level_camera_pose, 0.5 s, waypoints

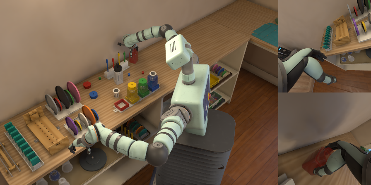R -42 1291 1829, -1 100 0, 45 0 89, 53, tips 13 5 104, 20 70 105, 5 71 105. L -276 1159 835, 0 100 0, 99 0 -16, 60, tips 13 -3 104, 20 -75 105, 6 -76 105. Base. Camera 1361, 0 68 73, 100 0 0
R490823707499600500545500589053t500500500i500500500m500500500 L431790459500600500599500484060t500500500i500500500m500500500 B500500500

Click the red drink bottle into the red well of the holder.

R490820707499600500545500589036t501528496i499485498m500486497 Lm500499500
